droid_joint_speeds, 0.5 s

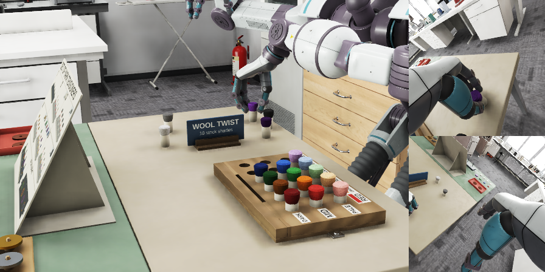R joints 110 84 -24 135 -84 103 -131, 470 -364 1157, 0 0 -100, 100 0 0, 119, tips 21 -14 152, 30 130 154, 6 130 155. L joints 122 38 -83 133 70 -64 38, 527 -75 898, 0 -1 -100, -48 88 -1, 22, tips 22 -36 153, 34 -79 154, 9 -78 155. Torso joints 289. Base. Camera 1621 1328 1366, -52 -80 -30, -83 55 -4

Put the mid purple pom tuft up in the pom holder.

[0.00, 0.00, 0.00, 0.00, 0.00, 0.00, 0.00, 0.00, 0.000, 0.000, 0.000, 0.000, 0.000, 0.000, 0.000, 0.000, 0.000, 0.07, 0.01, 0.02, -0.01, 0.09, -0.01, -0.01, 0.86, -0.001, 0.001, -0.001, -0.001, 0.008, 0.000, 0.000, 0.001, 0.000, 0.000, 0.000, 0.000, 0.000]
